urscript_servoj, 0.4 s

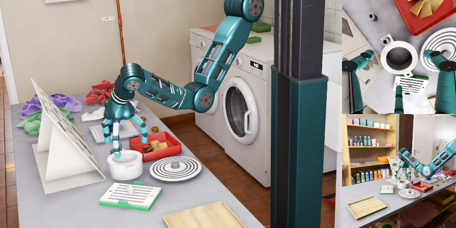R joints -23 32 92 -40 -106 -125, 538 118 922, 0 0 -100, -64 77 0, 124, tips 0 -70 153, 61 35 153, -61 35 153. Torso joints 668. Base. Camera 625 1483 1514, -17 -92 -35, -98 20 -7
servoj([-0.3965, 0.5635, 1.6139, -0.6972, -1.8545, -2.1896])
rq_move(41)
set_thumb([0.000, -0.070, 0.153])
set_index([0.061, 0.035, 0.153])
set_middle([-0.061, 0.035, 0.153])
set_torso([0.668])
set_base([0.000, 0.000, 0.0000])

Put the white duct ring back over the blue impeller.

servoj([-0.3958, 0.5553, 1.6059, -0.6916, -1.8408, -2.1786])
rq_move(39)
set_thumb([0.000, -0.071, 0.153])
set_index([0.061, 0.036, 0.153])
set_middle([-0.061, 0.036, 0.153])
set_base([0.000, 0.000, -0.0001])
